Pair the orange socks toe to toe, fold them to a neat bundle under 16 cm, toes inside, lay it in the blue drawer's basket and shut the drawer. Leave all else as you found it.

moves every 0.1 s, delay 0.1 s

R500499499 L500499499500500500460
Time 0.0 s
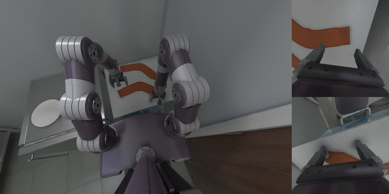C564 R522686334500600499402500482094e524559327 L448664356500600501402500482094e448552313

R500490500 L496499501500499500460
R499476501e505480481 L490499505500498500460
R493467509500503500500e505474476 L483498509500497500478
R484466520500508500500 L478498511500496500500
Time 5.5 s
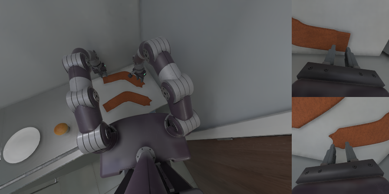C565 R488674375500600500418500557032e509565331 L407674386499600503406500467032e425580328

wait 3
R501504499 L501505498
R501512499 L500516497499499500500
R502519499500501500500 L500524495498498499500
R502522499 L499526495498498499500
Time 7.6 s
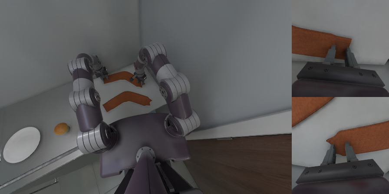C564 R488686375500600500419499558032e508574336 L406685385500600500407500464032e424588331

R497502502500500500492 L507502501
R496502503 L507502501499500500492
R496502503500500500493 L507502500
R496501502 L506502500500500499493
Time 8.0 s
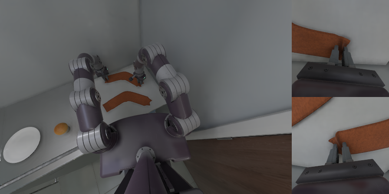C564 R487686376499600500419499558016e507575336 L408685386499600500407499464016e425588331

R497501501500500500497
L502502499500500500497
R500502499500500500497 L502502499
L502502499500500500497
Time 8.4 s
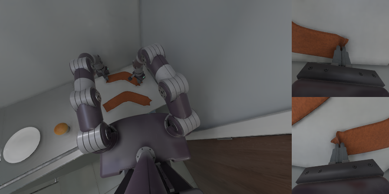C564 R486686377500600500419499558004e506575336 L409685386500600500407500464005e425588331

hold
hold
R502489494499499500500 L504490491
R503476488499498499500 L507478482499499500500
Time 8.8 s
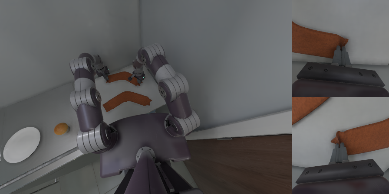C564 R486686377499600501419499558003e506575336 L409685386500600500407500464004e425588331

R504465484500497499500 L508466477500498500500
R505462481500497500500 L509463473500497500500
R506464478500497500500 L510465470499497500500
R508470475499496500500 L512471466499497500500
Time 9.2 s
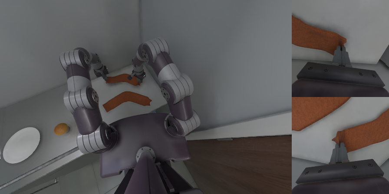C565 R487674371500600501417500555003e509564330 L412674377500600501408500461004e427572325

R510481472499494499500 L513480459499495499500
R511490470499492499500 L513490451499493499500
R512498468500491500500 L513498447499493500500
R513502466499491500500 L514501446499493500500
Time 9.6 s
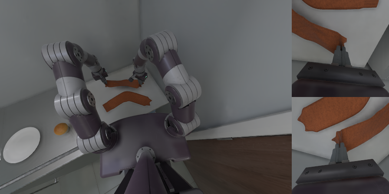C565 R491666359500600500412500547003e512552320 L417666359500600501411500454004e431555313

R513504466499492500500 L515503446499493500500
R512504467500492499500 L514503447499493500500
R511504469500492499500 L512503452499493500500
R510502474499493500500 L510502460499494499500
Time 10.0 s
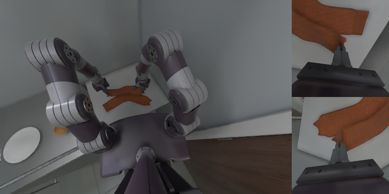C564 R495667347500600500407500538003e513549316 L422667340500600500415500447004e432550307

R506501485499496500500 L506501476
L503500490
R501500499
hold
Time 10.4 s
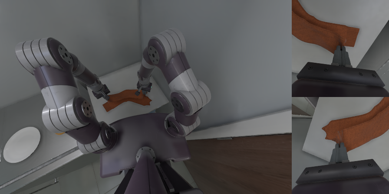C564 R497668340501600500405501532003e514548314 L425668330501600500418500442004e432547304

hold
hold
hold
L500499500
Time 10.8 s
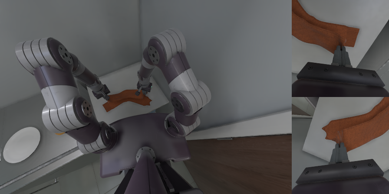C564 R497668340501600500405501532003e514548313 L425668329501600499418500442004e433547303

R501502497 L500501497
R502509491 L499507490500498501500
R503516485500501500500 L499513483
R503520483 L498517480501497500500
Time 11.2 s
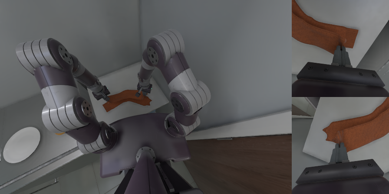C564 R498671338501600499405501532003e513549314 L424670327500600499419500441004e432548303

R504521485500501500500 L498517483
R503519489 L499517487
R501518494 L500517493
R501517497 L501517497
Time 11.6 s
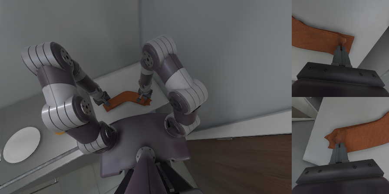C564 R499679333501600499406501533003e510554316 L424678321501600500420501440004e429552306

R501514498 L501514498
hold
L501501498
R501499499
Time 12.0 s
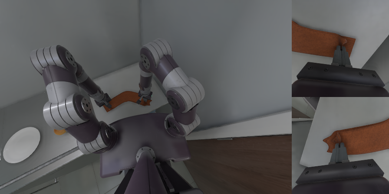C564 R499684332501600499406501533003e508558318 L424683320501600500420500440004e428557309

hold
hold
hold
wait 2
R500499499500500500540 L500499499500500500540
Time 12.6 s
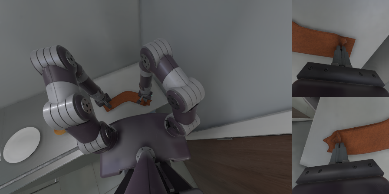C564 R499684332501600499406501533003e508558318 L424683320501600500420500440004e428557309

R500500499500500500540 L500499500500500500540
R501500500501500500540 L500499500500500500540
R501499500501500500540 L501500499500499500522
R500499499500500500540
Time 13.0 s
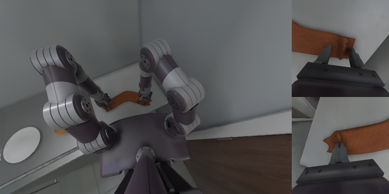C564 R499684332501600500406501534003e508559318 L423683320501600500420500440066e428557309

R500499499500500500540 L501499499500500500500
R501500499500500500527
hold
R501499499 L500498499
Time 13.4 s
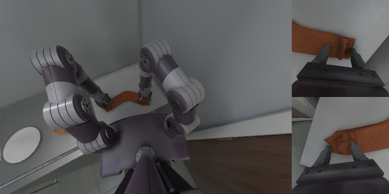C564 R499684332501600500406501534066e508559318 L424683320501600500421500439066e428557309

R500489500500498501500 L499487498
R499478500500496501500 L497472497
R489475503500494500500 L494460495
R476480506500491500500 L491454493
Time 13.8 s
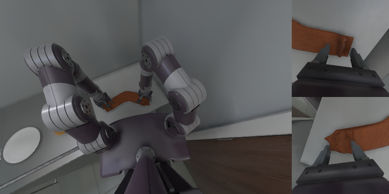C565 R499680332500600500405500531066e509555316 L423678320501600500420501439066e428552305

R463489511500489500500 L482457488500501500500
R455496514500488500500 L472464482499502500500
R451500515500488500500 L464474476499503500500
R452502514500488500500 L459481472499503500500
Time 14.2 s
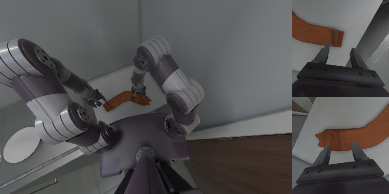C564 R485675337501600500401501517066e504554314 L415660315501600501420501440066e429540290

R457502513500489501500 L461486472499503500500
R464501511500491501500 L467489476499503501500
R477500507500494501500 L480493484
L492496493
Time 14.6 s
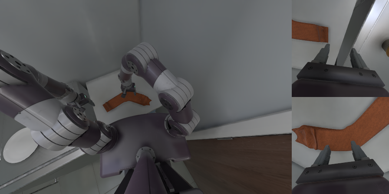C564 R467675343501600499400501502066e496560315 L400654305501600500417501444066e424536280

hold
hold
L501499499500500500500
hold
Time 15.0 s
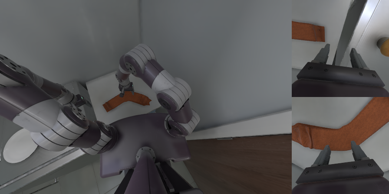C564 R465676343501600499400501499066e494561315 L398653303500600499417500444066e423536279

R500503499
R499513500501499500500
R498521500
R497524500500499500500
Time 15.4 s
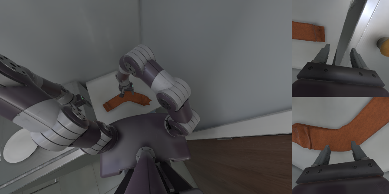C564 R464678344501600500400501499066e493563316 L398653303501600500417500444066e424536279

R497520500
R500512500500499501500
R501505500
hold
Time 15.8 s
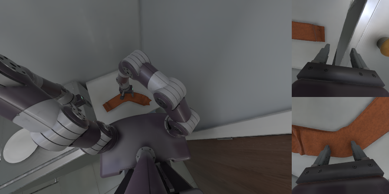C564 R463686344500600500400500497066e490569318 L398653303501600500417500444066e424536279

R502502499
hold
hold
R502501499
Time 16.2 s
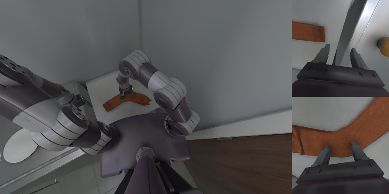C564 R463686344500600500400500497066e490569318 L398653303501600500417500444066e423536279

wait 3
R501502499500500500492
hold
R502501499500500500492
hold
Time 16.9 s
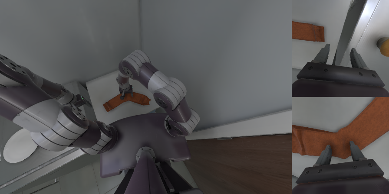C564 R463686344500600500400500497051e490569318 L398653303501600500417500444066e423536279

R502502499500500500492
hold
R502501499500500499492
hold
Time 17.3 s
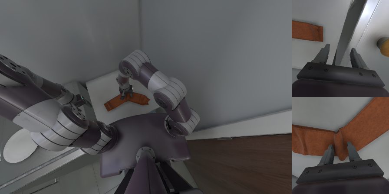C564 R463686344500600500400500497035e490569318 L398653303501600500417500444066e424536279

R501502499500500500492
hold
R502501499500500500492
hold
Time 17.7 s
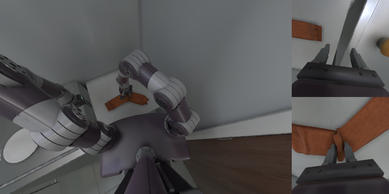C564 R463686344501600500400501497027e490569318 L398653303501600500417500444066e424536279

R502502499500500500492
hold
R502501499500500500495
hold
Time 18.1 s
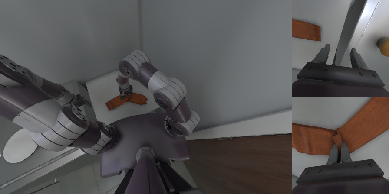C564 R463686344500600500400500497012e490569318 L398653303501600500417500444066e424536279

R502502499500500500497
hold
hold
hold
R491486494502497503500
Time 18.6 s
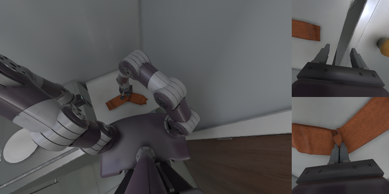C564 R463686344500600501400500497007e490569318 L398653303501600500417500444066e424536279

R480472489504493505500
R472462485506490507500 L501499499
R470458483506489508500
R469456484506489509500
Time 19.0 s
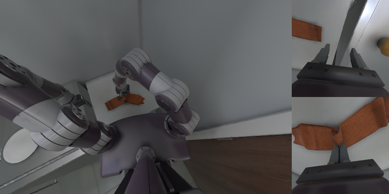C564 R456677340494600505401495488007e491562311 L398653303501600499417500444066e424536279

R469456484506489509500
R469456484506489509500
R469456483506489509500
R468456483506489509497
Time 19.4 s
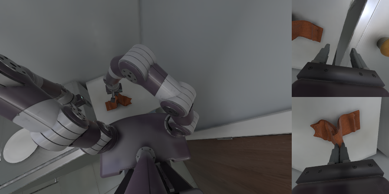C564 R442658334480597513405485472007e494551301 L398653303501600499417500444066e424536279

R469456483507489509500
R471458484506489509500
R476464487505490509500
R497487498500496507500
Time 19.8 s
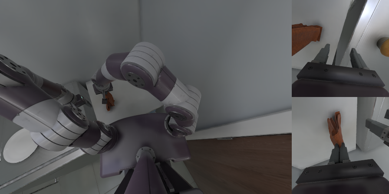C564 R429640327466592518413477456006e498544293 L398653303501600500417500444066e424536279

R519511509495503505500
R534528517492507504500
R538532520492508503500
R540534520492508503500
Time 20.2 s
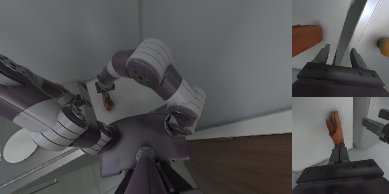C564 R433642330459590514415468458006e502543295 L398653303501600500417500444066e424536279

R539533519492508503500
R540533519491508503500
R539533519491508503500
R538533518492508503500
